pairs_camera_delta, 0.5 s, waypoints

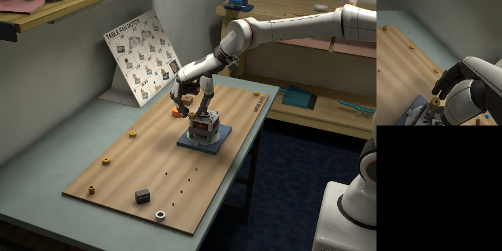R 13 -46 1344, -4 86 50, -98 -13 13, 23, tips 22 44 177, 33 89 178, 9 89 178, -14 58 93, -30 55 84. Base. Camera 766, 4 -86 -50

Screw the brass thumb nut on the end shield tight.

position x=+2 y=+2 z=+1 rotation rx=-0.2 ry=+0.1 rz=+0.1 grip=-11 thumb thumb_x=+0 thumb_y=+5 thumb_z=+0 index index_x=+0 index_y=-7 index_z=+0 middle middle_x=+0 middle_y=-6 middle_z=+0 ring ring_x=+0 ring_y=+0 ring_z=+0 little little_x=+1 little_y=-1 little_z=-1 | base forward=+0 left=+0 turn_left=+0.0
